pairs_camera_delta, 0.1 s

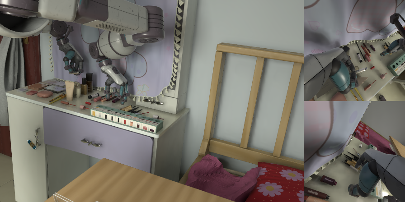R -180 -11 1521, -18 91 38, 83 35 -43, 44, tips 19 14 150, 21 102 151, 9 54 93. L -413 -141 1606, -1 92 -39, -54 -34 -77, 0, tips 24 -44 133, 27 -70 136, 9 -56 79. Base. Camera 551, 8 -94 -33

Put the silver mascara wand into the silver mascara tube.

R: position x=+1 y=+4 z=-1 rotation rx=+0.0 ry=+0.2 rz=+0.1 grip=+1 thumb thumb_x=+0 thumb_y=+0 thumb_z=+0 index index_x=+0 index_y=+0 index_z=+0 middle middle_x=+0 middle_y=-1 middle_z=+0 | L: position x=+0 y=+0 z=+0 thumb thumb_x=+1 thumb_y=-10 thumb_z=-5 index index_x=+2 index_y=+11 index_z=-6 middle middle_x=+0 middle_y=+0 middle_z=+0 | base forward=+0 left=+0 turn_left=+0.0
